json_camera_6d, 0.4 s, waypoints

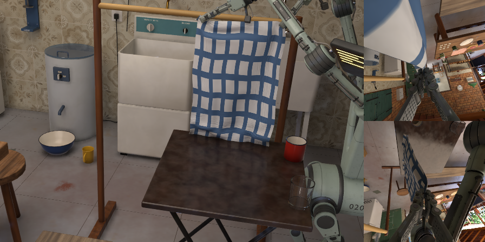R 380 -364 1695, -62 78 10, -13 2 -99, 3. L 87 -393 1731, -86 39 33, -16 40 -90, 3. Camera 1664, 6 -91 -42
{"right": {"position": [0.380, -0.364, 1.695], "rotation": [0.773, 0.628, -0.093, -0.134, 0.017, -0.991], "gripper": 0.003}, "left": {"position": [0.087, -0.393, 1.731], "rotation": [0.479, 0.830, 0.284, -0.163, 0.402, -0.901], "gripper": 0.003}}

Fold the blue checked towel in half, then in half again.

{"right": {"position": [0.369, -0.299, 1.664], "rotation": [0.775, 0.621, -0.120, -0.123, -0.038, -0.992], "gripper": 0.006}, "left": {"position": [0.074, -0.328, 1.699], "rotation": [0.511, 0.814, 0.276, -0.163, 0.407, -0.899], "gripper": 0.004}}
